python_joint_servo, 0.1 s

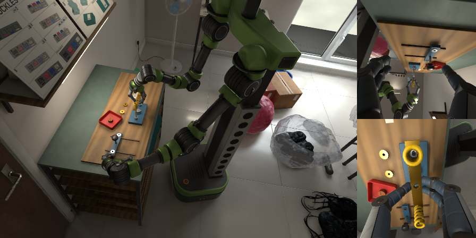R joints -19 9 115 -20 -91 -151, 525 -99 1027, -2 3 -100, -96 27 3, 16, tips 0 -17 145, 12 16 146, -12 16 147. L joints 23 35 60 -123 85 -23, 645 282 1004, -22 -68 -70, 95 -30 0, 107, tips 0 63 145, 12 -61 146, -12 -61 147. Torso joints 714. Base. Camera 558 919 2082, -19 -62 -76, -98 17 11
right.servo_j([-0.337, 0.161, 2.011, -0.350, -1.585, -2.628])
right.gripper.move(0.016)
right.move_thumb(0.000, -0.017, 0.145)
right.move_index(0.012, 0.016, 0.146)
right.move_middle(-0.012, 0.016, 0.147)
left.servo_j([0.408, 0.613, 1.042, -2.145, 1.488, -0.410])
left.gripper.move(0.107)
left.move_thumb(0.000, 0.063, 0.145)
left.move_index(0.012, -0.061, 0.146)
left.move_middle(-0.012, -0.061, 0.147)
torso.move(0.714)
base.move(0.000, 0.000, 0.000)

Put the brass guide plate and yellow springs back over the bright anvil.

right.servo_j([-0.337, 0.148, 1.993, -0.348, -1.555, -2.618])
right.gripper.move(0.002)
right.move_thumb(0.000, 0.004, 0.136)
right.move_index(0.012, 0.001, 0.140)
right.move_middle(-0.012, -0.003, 0.140)
left.move_thumb(0.000, 0.064, 0.145)
